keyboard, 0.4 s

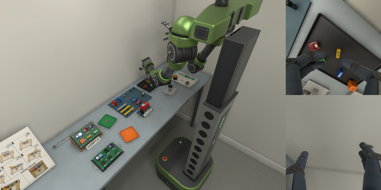R 183 615 1581, -57 21 79, -12 -98 17, 126, tips 0 -75 146, 12 74 147, -12 74 147. L 39 1020 1410, -1 100 -4, 19 4 98, 36, tips 0 27 129, 12 -25 130, -12 -25 130. Base. Camera 1077, -1 65 76, 100 1 0

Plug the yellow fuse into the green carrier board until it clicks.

L> d2 f8 w4
